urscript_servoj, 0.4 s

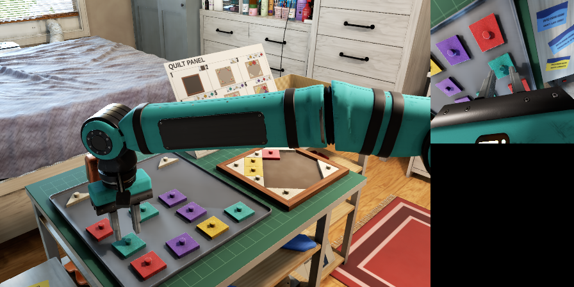R joints -38 19 81 0 80 44, 683 480 909, 0 0 -100, 10 99 0, 30. Camera 92 699 1411, 71 -54 -45, -61 -79 -1
servoj([-0.6580, 0.3275, 1.4194, -0.0050, 1.3908, 0.7633])
rq_move(186)

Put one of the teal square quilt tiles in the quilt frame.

servoj([-0.6578, 0.3300, 1.4372, -0.0013, 1.3687, 0.7633])
